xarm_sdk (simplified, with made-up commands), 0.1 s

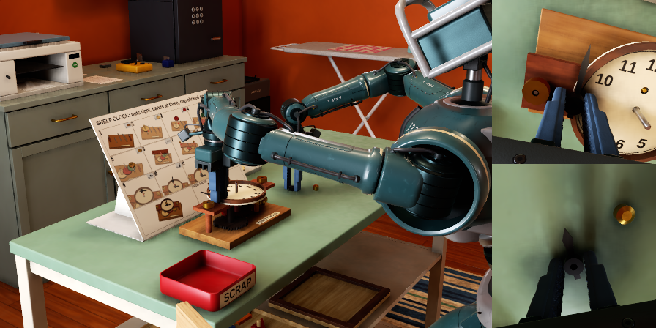R 515 -285 14, 0 0 -100, -99 16 0, 22. L 544 68 98, 0 0 -100, -15 -99 0, 18. Base. Camera -147 1251 604, 44 -84 -30, -89 -46 0
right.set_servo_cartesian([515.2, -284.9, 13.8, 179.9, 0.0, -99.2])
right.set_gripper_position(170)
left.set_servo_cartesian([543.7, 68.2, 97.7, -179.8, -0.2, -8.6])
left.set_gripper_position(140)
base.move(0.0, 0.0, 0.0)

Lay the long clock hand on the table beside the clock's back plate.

right.set_servo_cartesian([515.8, -285.0, 13.8, 179.9, 0.0, -99.2])
right.set_gripper_position(253)
left.set_servo_cartesian([544.0, 68.0, 94.9, -180.1, 0.2, -8.6])
left.set_gripper_position(74)
base.move(-0.2, -0.1, 0.0)
